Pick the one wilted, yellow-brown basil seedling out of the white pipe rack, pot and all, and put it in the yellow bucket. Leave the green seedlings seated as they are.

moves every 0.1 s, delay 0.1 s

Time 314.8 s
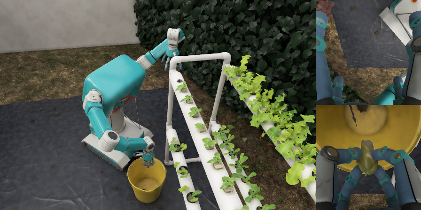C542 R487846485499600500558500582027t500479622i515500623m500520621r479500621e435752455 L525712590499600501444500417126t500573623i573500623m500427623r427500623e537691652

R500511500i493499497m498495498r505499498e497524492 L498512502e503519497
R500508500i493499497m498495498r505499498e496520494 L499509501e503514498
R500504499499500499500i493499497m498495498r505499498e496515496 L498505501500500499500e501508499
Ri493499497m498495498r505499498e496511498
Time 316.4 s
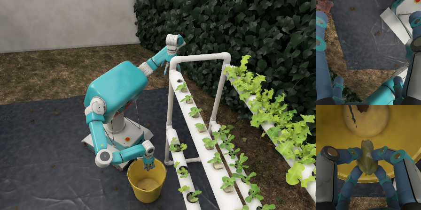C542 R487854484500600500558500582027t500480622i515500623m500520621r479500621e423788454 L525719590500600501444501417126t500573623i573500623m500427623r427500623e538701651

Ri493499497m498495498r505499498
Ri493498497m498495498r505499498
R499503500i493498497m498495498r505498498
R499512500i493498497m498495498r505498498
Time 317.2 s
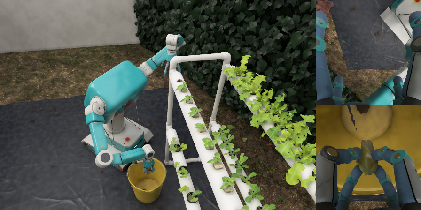C542 R487869483499600500558500582027t500479622i515500623m500520621r479500621e422795458 L525719590500600501444501417126t500573623i573500623m500427623r427500623e538701651

R499549498t500503499i492498496m498494497r506498498
R500551499t500504498i491498495m498493496r507498497
R500550499t500505498i489498494m498491496r509498496
R500550500i490498495m498492497r509498497e510520522
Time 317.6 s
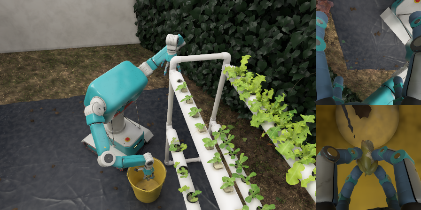C542 R487891483499600500557500582026t500480621i515500622m500519620r480500621e424805466 L525719590500600501444501417126t500573623i573500623m500427623r427500623e538701651

R500550500499500499500i490498495m498492497r508498497e512519525
R500548500i490498496m498492497r508498497
R500543499i490498496m498492497r508498497
R500536500i490498496m498492497r508498497
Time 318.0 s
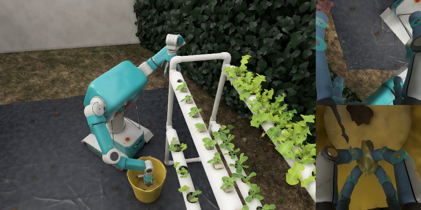C542 R487914482500600500557500582026t500480621i515500622m500519621r480500621e430814478 L525719590500600501444501417126t500573623i573500623m500427623r427500623e538701651

R500526499i490498495m498492497r508498497
R500518499i490498495m498492497r508498497
R500511500t500502500i494498497m498496499r505498498
R500504500i494498497m498496499r505498498
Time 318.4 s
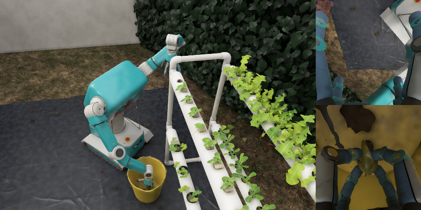C542 R486922482500600500557500582026t500480622i515500622m500520621r480500621e435817487 L525719590500600501444501417126t500573623i573500623m500427623r427500623e538701651

Ri494498497m498496498r505498498
Ri494498497m498496498r504498498
Ri493498497m498496498r504498498
Ri493498497m498496499r505498498
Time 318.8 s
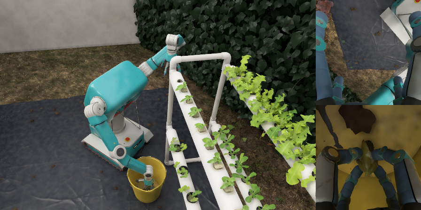C542 R487922482500600499557500582026t500480622i515500623m500520621r480500621e435817488 L525719590500600501444501417126t500573623i573500623m500427623r427500623e538701651

Ri494498497m498496499r505498498
Ri494498497m498496499r505498498
R501499500i494498497m498496498r505498498
Ri493498497m498496498r505498498
